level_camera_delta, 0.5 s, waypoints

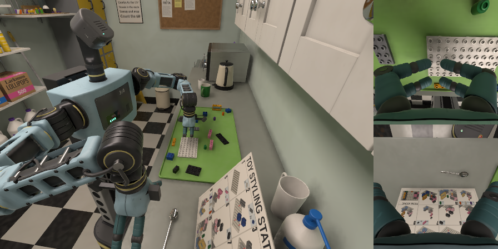R -105 413 224, 0 100 0, 12 0 99, 112, tips 19 -95 113, 19 94 113, -19 94 113, -19 -94 113. L 12 598 791, 0 100 1, -10 1 -100, 12, tips 19 14 109, 19 -14 109, -19 -14 109, -19 14 109. Base. Camera 636, 0 55 83, 100 0 0

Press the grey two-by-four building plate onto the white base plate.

R501501500500500500500i500500500m500500500r500500500 L510500530499499500525t500512503i500487502m500487502r500513502 B501499500
